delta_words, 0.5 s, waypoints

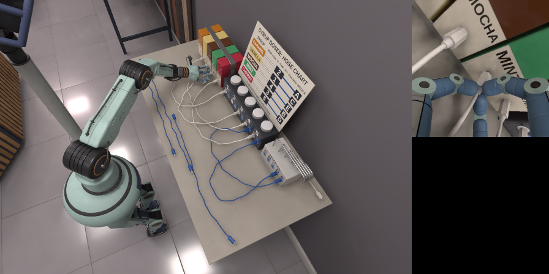R 12 1036 1026, 83 42 36, 54 -45 -72, 7, tips 0 -12 132, 10 6 132, -10 6 131. Base. Camera 1086, 0 87 49, 100 1 0

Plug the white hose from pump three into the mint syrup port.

R right 19 up 2 away 6 tipaway 0 close 7t500509494i488493491m513493490 B500500501
